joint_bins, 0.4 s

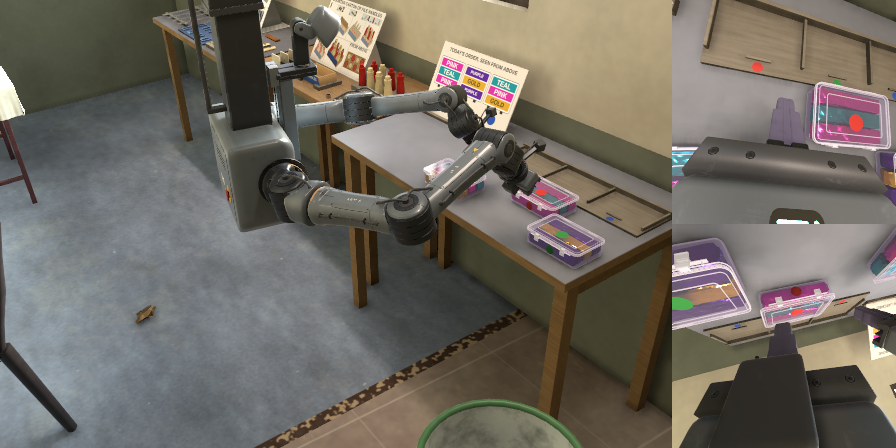R joints 101 59 -85 86 -62 7 -79, 664 -322 929, 58 36 -73, -39 91 13, 0. L joints 93 -14 -69 35 -68 -46 -45, 728 -89 891, 68 3 -73, 18 -97 13, 0. Torso joints 177. Base. Camera -265 -1666 1857, 23 81 -54, 95 -32 -6

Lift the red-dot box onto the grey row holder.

126 128 129 129 129 127 128 0 132 126 131 124 125 128 127 0 119 128 128 128
